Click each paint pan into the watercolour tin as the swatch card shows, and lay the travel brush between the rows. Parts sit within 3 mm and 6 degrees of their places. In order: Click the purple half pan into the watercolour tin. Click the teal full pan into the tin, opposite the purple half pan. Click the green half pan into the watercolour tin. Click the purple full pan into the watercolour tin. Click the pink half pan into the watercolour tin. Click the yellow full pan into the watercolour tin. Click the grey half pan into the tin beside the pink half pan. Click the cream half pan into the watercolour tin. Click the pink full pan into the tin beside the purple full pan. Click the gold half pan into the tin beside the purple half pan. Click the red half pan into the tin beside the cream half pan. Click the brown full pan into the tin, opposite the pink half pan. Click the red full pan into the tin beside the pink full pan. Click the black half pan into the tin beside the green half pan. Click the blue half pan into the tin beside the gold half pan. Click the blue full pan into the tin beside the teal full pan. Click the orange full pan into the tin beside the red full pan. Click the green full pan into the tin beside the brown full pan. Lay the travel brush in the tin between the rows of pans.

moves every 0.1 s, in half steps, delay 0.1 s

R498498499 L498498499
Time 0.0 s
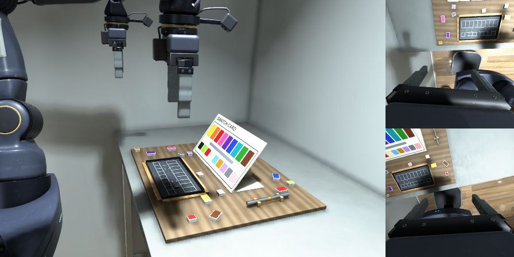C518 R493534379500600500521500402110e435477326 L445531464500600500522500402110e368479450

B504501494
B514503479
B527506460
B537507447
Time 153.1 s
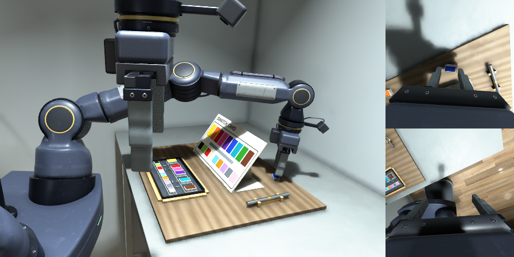C518 R487534329500600500500500400110e415478298 L565594437489599502481500402041e494531450

hold
L497504501e499508506
L494514501
L492520502
L493520500
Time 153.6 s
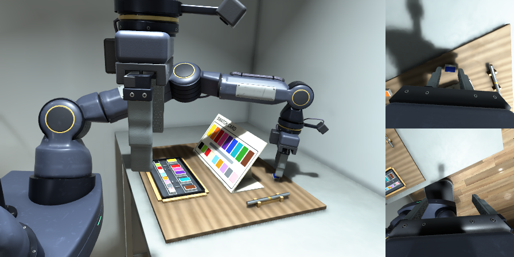C518 R487534329500600500500500400110e415478298 L565596437489599502481500402041e494532452

L496514502
L497506501
hold
L498498499498500499460
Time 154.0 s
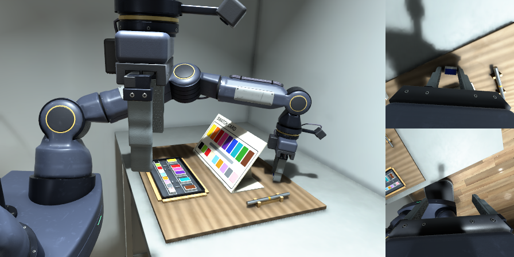C518 R487534329500600500500500400110e415478298 L564598437489599502481500402041e494533453

hold
hold
hold
hold
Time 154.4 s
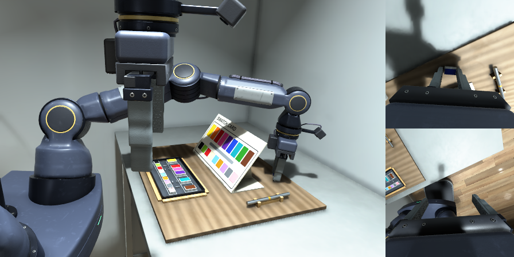C518 R487534329500600500500500400110e415478298 L564598437489599501481499402029e494533453

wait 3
L497488501
L497474501503502499500
L494454501
L490438501500504500500
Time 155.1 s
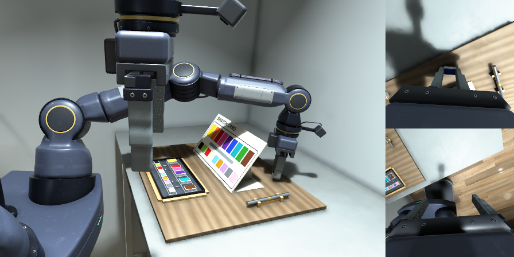C518 R487534329500600500500500400110e415478298 L564595438490599502480500402029e493530453

L483414504500512500500
L477398507500520500500
L467392508500530500500
L456394506500536500500e466446517
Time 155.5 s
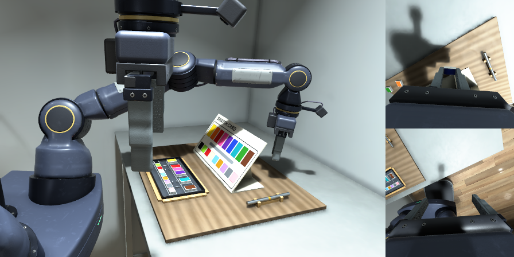C518 R487534329500600500500500400110e415478298 L561577439490599503470500405029e489520453

L439410500500538500500
L422430496499538502500
L408464490499538502500
L396498485499538502500
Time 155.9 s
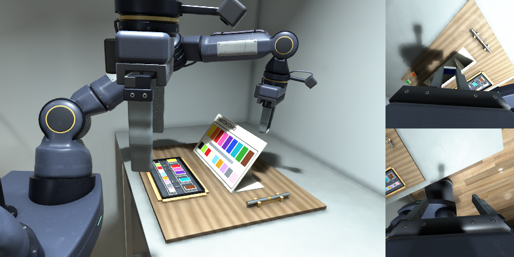C518 R487534329500600500500500400110e415478298 L547560438492600506445500417029e476507462

L393528483502538501500e426458551
L396546482500538500500
L400558483499540502500
L403564485499540502500
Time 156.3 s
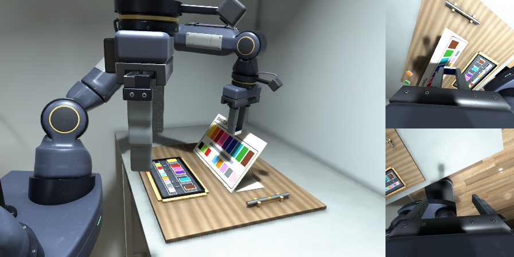C518 R487534329500600500500500400110e415478298 L526566435494599509424501435029e461498471

L409568484499538502500
L411570485499536502500
L417568486500530500500e472496515
L425562489500522500500e480500513
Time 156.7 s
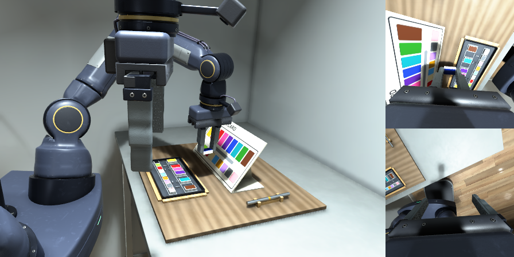C518 R487534329500600500500500400110e415478298 L507581432496599510409500459029e453495474

L440554491499512502500
L458540493
L476528497500502500500
L489518498
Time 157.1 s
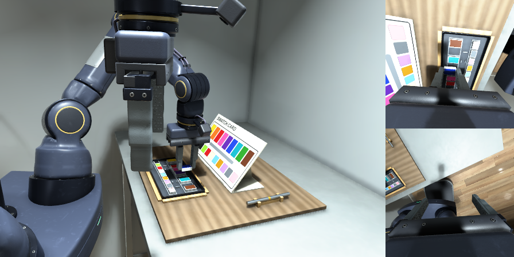C518 R487534329500600500500500400110e415479298 L496591430496599510406500466029e452496475

L496512500
L498506499
L498502499
hold
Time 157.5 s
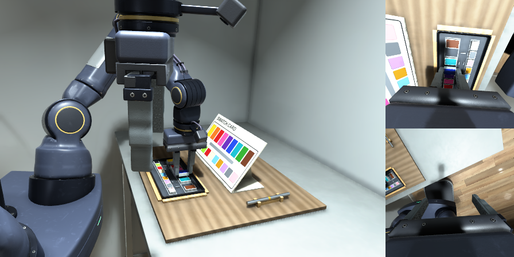C518 R487534329500600500500500400110e415479298 L495594430496599510406500466029e453497475

hold
hold
L498504503
L496510502502498501500
L496512502
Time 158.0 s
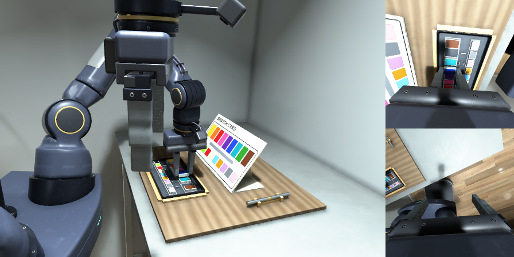C518 R487534329500600500500500400110e415479298 L495595431496599511406500466029e454497475

L498512499
L498512499
L498512499
L497514501
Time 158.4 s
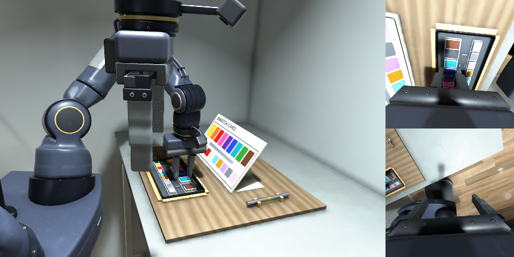C518 R487533329500600500500500400110e415478298 L495597431496599511406500466029e455498475

L497522501
hold
hold
hold
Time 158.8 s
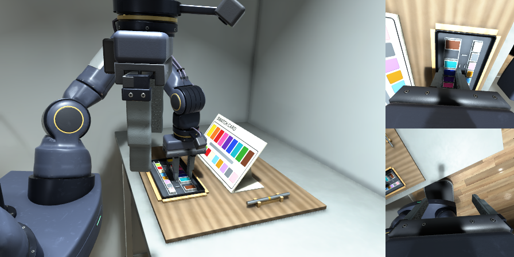C518 R487534329500600500500500400110e416478298 L495598430496599511406500466029e455498476

L498520503500500500500
L498524503
hold
hold
L497512501
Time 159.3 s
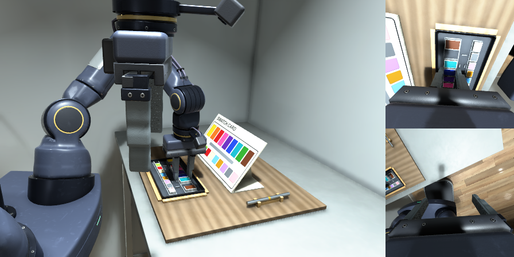C518 R487534329500600500500500400110e416478298 L495598430496599510406500466029e455498476

L497502501502500501510
L497500501500500500507
L497500501500500500500
hold
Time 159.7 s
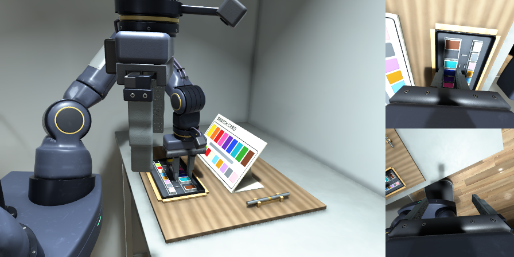C518 R487534329500600500500500400110e416479298 L495597430496599511406500466029e455498475

hold
hold
hold
hold
L498498499
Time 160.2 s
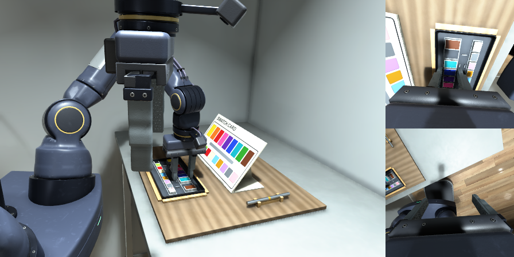C518 R487534329500600500500500400110e416479298 L495598431496599511406500466036e455498475

L500486500
L500476500498500499500
L500482500489500495500
L498492499479500492500e460494522
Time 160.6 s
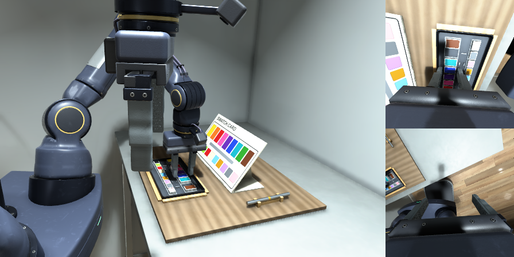C518 R487534329500600500500500400110e415479298 L495595430497600508406500466036e452496476

L500498500484500492500
hold
L499500497498500499500
R498500499 L498500499500500500485
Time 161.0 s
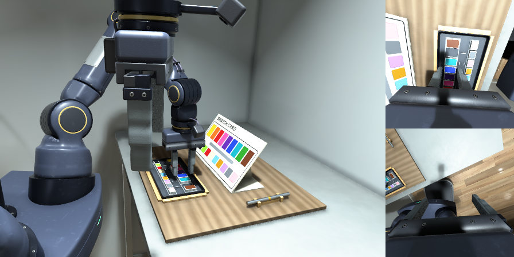C518 R487534329500600500500500400110e416478298 L495594430500600500406500466036e448496478

hold
L497498501500500500500
hold
hold
hold
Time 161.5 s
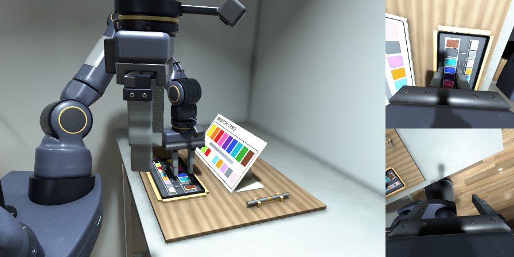C518 R487534329500600500500500400110e415478298 L495594431500600500406500466021e448496478

hold
L498502499
L498506499
L498510499
L498512499
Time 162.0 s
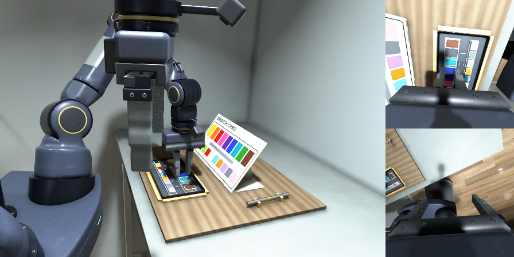C518 R487534329500600500500500400110e415478298 L495595430500600500406500466021e449496478

L498512499
L497518501
L497522501
L497524501
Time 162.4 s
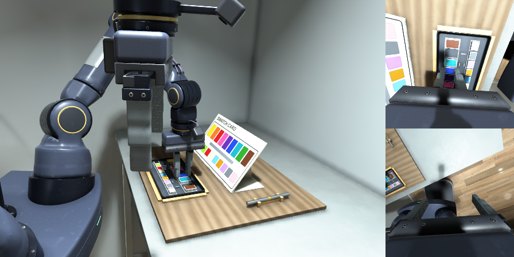C518 R487534329500600500500500400110e416478298 L495596430501600501406501466021e449496478

L498524499
hold
hold
L497512501
L497500501
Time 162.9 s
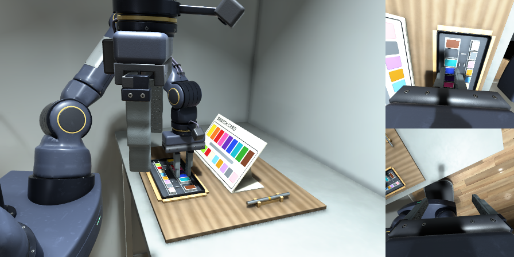C518 R487534329500600500500500400110e416478298 L495596430500600500406500466021e449497478

L497490501
L499480502500500500520
L504472505
L509468512
